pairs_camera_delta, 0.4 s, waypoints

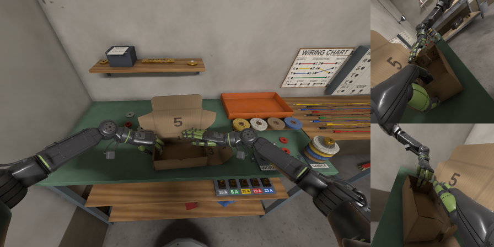R 62 124 655, -54 63 56, -79 -61 -8, 29, tips 54 105 74, 27 143 97, 4 153 102, -17 145 98, -41 125 83. L -136 132 650, 28 65 70, -95 29 11, 26, tips 15 -26 124, 24 -67 125, 6 -67 125, -10 -40 65, -22 -39 59. Base. Camera 594, 0 -72 -69

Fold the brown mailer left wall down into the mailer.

R: position x=+45 y=-41 z=-58 rotation rx=-0.2 ry=-0.3 rz=+0.1 grip=-1 thumb thumb_x=+1 thumb_y=-1 thumb_z=+0 index index_x=+0 index_y=+0 index_z=+0 middle middle_x=+0 middle_y=+0 middle_z=+0 ring ring_x=-1 ring_y=+0 ring_z=+1 little little_x=+1 little_y=+0 little_z=+0 | L: position x=-1 y=+5 z=+3 rotation rx=-0.5 ry=-0.1 rz=+0.6 grip=+1 thumb thumb_x=+0 thumb_y=+0 thumb_z=+0 index index_x=+0 index_y=+0 index_z=+0 middle middle_x=+0 middle_y=+0 middle_z=+0 ring ring_x=+0 ring_y=+1 ring_z=+2 little little_x=+0 little_y=+0 little_z=+0 | base forward=+0 left=+0 turn_left=+0.0
